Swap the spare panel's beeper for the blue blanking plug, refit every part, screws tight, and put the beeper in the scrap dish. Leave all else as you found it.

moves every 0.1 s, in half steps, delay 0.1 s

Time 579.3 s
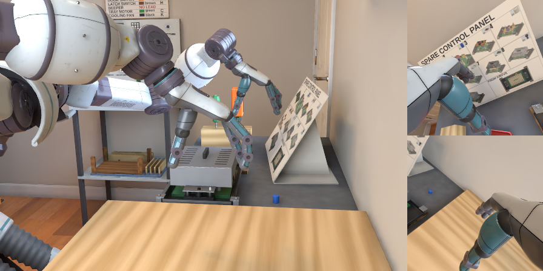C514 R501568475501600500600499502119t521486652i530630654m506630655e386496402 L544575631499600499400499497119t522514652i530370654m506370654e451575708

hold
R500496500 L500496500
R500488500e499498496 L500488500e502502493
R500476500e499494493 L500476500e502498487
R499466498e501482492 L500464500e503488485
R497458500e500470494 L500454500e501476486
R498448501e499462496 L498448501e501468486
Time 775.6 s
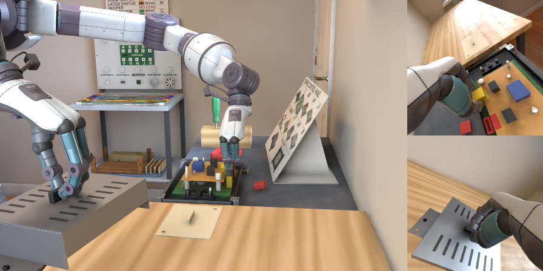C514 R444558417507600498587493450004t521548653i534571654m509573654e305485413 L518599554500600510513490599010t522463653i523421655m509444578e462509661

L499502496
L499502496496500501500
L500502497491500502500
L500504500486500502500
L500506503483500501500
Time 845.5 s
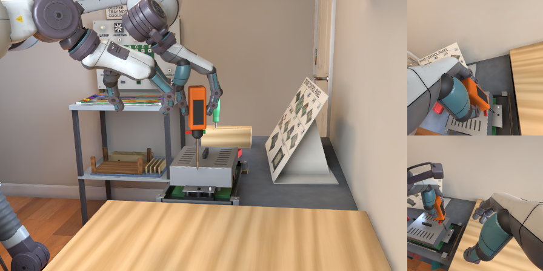C514 R467540491509586551599500484079t521508653i534607654m509608655e334503411 L496551534502600497405501468035t514471652i534418655m510414655e464468638

R533502603509502498500 L499420548488514502500e484468590
R537498608509504495500 L502440574482520500500e478486634
R535502612509504495500 L499474595477526498500e471514661
R535496612509504495500e591550530 L500488599475528498500t503469491m499516495e456528671
R533498611509502498500e592548537 L499500601473528499500e451540670
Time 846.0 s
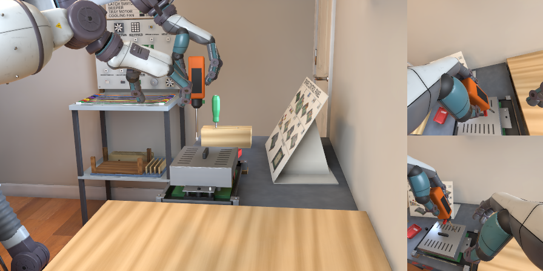C514 R476540518513581557598498481079t521508653i534607654m509608655e353515416 L496535549501599484401499483035t513471652i534418655m510414655e460462663

R534500608510502497500e592550543 L499500598473528499500e435546668
R535502606510504497500e590554550 L499502598473528499500e423550660
R534502605510504497500e589556556 L499506595474528501500e417552646
R534498605509504495500e586550561 L500510587476526499500e419546624
R530504600507502496500 L500522571480520501500
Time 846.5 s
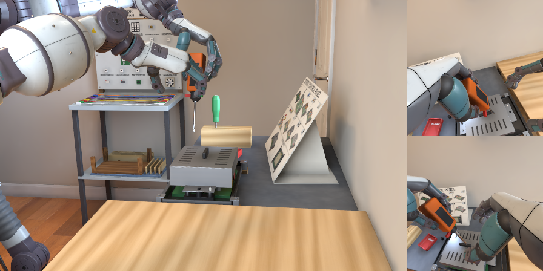C514 R485540545516575564598498478079t521508653i534607654m509608655e377528427 L496536572496593463400499508035t511471652i534418655m510413655e443473703

R523500577507502496500 L501528544487512500500
R516502547 L500532518494506500500t507469491m499517494
R507500518 L498522501
hold
R499500498
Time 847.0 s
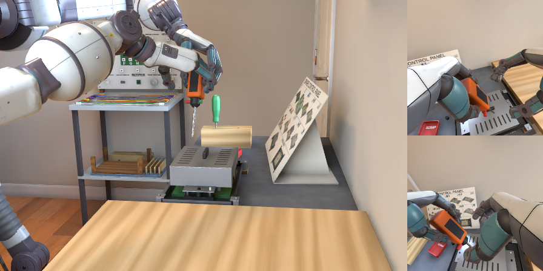C514 R490540560518573566597497477079t521508653i534607654m509608655e390536438 L496542580493590457401500516035t512471652i534418655m510413655e434481717

hold
L500500503498500501500
hold
R500504506502504499500
R497514515500508497500
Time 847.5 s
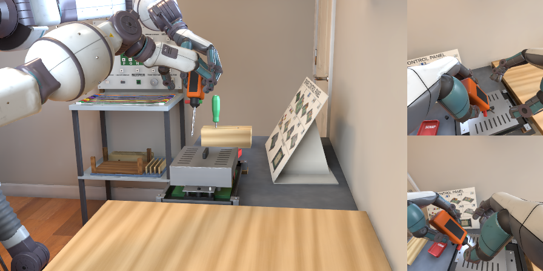C514 R490540560518572566597497477079t521508653i534607654m509608655e390536438 L496542580493590456401500516035t512471652i534418655m510413655e434481717

R496532532502512496500
R498550554500518494500e522558547
R504556560500518494500e527560556
R508548553
R516532531
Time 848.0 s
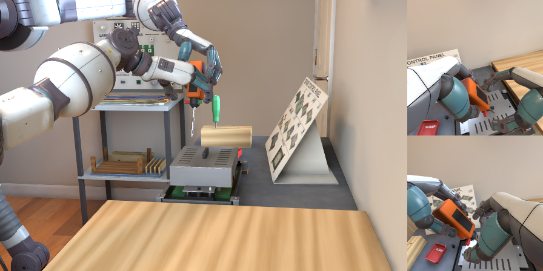C514 R490550570529571564593494465079t521508653i534607654m509608655e394547447 L496542580493590456401500516035t512471652i534418655m510413655e434481717

R522514507 Lt508469491
R526502491
R525496489
R522498492
R518498493
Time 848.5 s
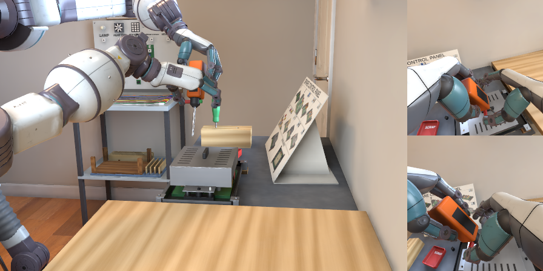C514 R496553571529571564593494465080t521507653i534607654m509608655e397550451 L496542580493590456401500516035t513471652i534418655m510413655e434481717

R512498495t501503500
hold
R494500502
R484500506
R478502508e496502498
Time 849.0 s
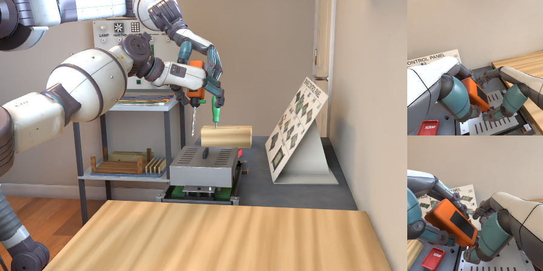C514 R497553571529571564593493465079t521508653i534607654m509608655e397549451 L496542580493590456401500516035t514471652i534418655m510414655e434481717

R478500508e496500498
R484500506e497500500
hold
hold
hold
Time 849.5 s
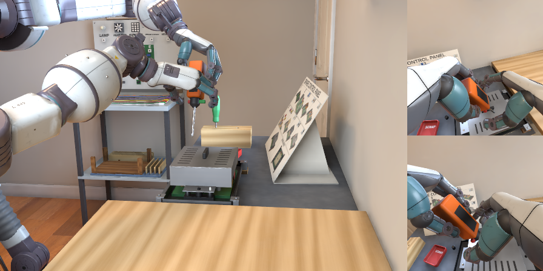C514 R494553572529571564593493465079t521509653i534607654m509608655e396550451 L496542580493590456401500516035t514471652i534418655m510414655e434481717

hold
R495490491 L498482501
R489476478 L501466504
R481454459 L506452516503506497500e486478512
R472442440 L511454535505514496500e474474522
R470448421497498503500 L522472560505524493500e460488536
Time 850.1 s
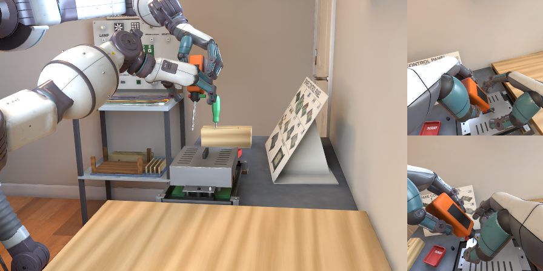C514 R492549568529571564593493465079t521509653i534607654m509608655e394547447 L497537581493590457402500517035t514471652i534418655m510414655e432479718

R468464409493496504500 L530496582506532492500e452506546
R470482402491494505500 L535514594506538492500e451516547
R470492400491492505500 L537514597506538492500e456518540
R469496395492490506500 L539512595508538491500e465516530
R468500394492492506500 L535514594508538491500
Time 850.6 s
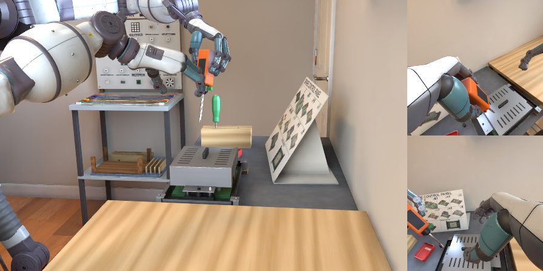C514 R484541545526575561595494468079t521509653i534607654m509608655e378533430 L504535601488593465410505544035t514471652i534418655m510414655e422479728

R469498392492492506500 L535512591507538489500
R469500395491492505500 L536514595508538491500
R470498397491492505500e414434460 L536514595508538491500
R470500397490492506500e416434466 L536516595508538491500e497514503
R472498396491492508500 L535516594508538491500e502508499
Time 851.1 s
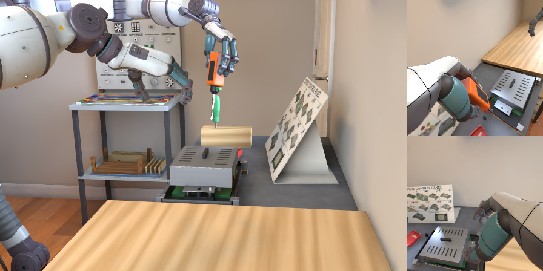C514 R475541518518580557597496475078t521509653i534607654m509608655e355517416 L513539626487596475430509571035t514471652i534418655m510414655e416486732

R470496397492492506500 L535512594509538489500
R470500400492492506500 L535514594511538491500
R472500405491492505500 L535516594511538491500
R480498427493494504500 L536514592511538491500
R487500454 L536514595511536491500e527504480
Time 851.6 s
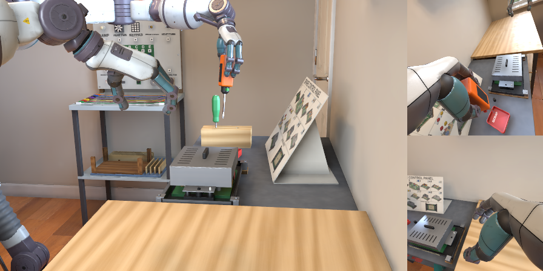C514 R467541492510585551598499482079t521509653i534607654m509608655e335504412 L522544650490598486458509590035t514471652i534418655m510414655e418489731

R493502480498498501500 L535516594509538492500e535500473
L534518592509536492500e538502470
L529530578509532492500e534508472
L522544560508524494500e529512475
L513546534507514496500
